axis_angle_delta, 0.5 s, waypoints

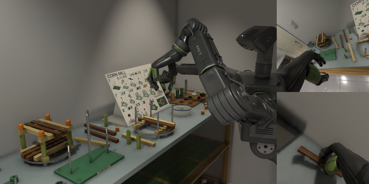R 585 -599 17, -1 -1 -100, 93 -37 0, 14, tips 15 32 124, 24 60 125, 6 61 125, -10 40 61, -21 40 55. L 386 287 308, -1 1 -100, -100 -10 1, 33, tips 15 -23 125, 24 -71 125, 6 -71 125, -10 -40 66, -22 -39 59. Base. Camera 199 1220 545, 28 -92 -26, -96 -28 -2

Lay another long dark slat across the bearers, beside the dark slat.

right position: 0.1 0.0 6.8; gripper: 0.0; thumb: 0.1 1.0 -0.3; index: -0.1 -0.6 -0.2; middle: -0.1 -0.5 -0.2; ring: 0.0 0.1 -0.4; little: 0.0 0.1 -0.3
left gripper: 3.3; thumb: 0.0 0.1 0.0; index: 0.0 0.0 0.0; middle: 0.0 -0.1 0.0; ring: 0.0 0.0 0.0; little: 0.0 0.0 0.0
base: 0.0 0.0 0.0
